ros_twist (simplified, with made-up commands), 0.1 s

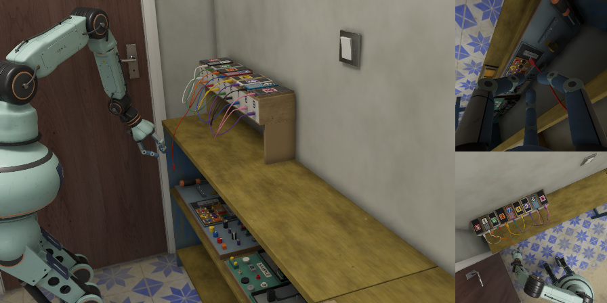R 476 284 704, 51 -13 -85, 86 -1 51, 24, tips 0 -20 146, 18 10 146, -18 10 146. Base. Camera -34 -1595 1460, 37 85 -37, 91 -41 -5

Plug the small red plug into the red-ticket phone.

twist: {linear: {x: 0.020, y: -0.004, z: -0.031}, angular: {x: 0.02, y: 0.04, z: 0.13}}
gripper: {position: 0.025}
thumb: {thumb_x: 0.000, thumb_y: 0.000, thumb_z: 0.000}
index: {index_x: 0.000, index_y: 0.000, index_z: 0.000}
middle: {middle_x: 0.000, middle_y: 0.000, middle_z: 0.000}
cmd_vel: {linear: {x: 0.000, y: 0.000}, angular: {z: 0.00}}
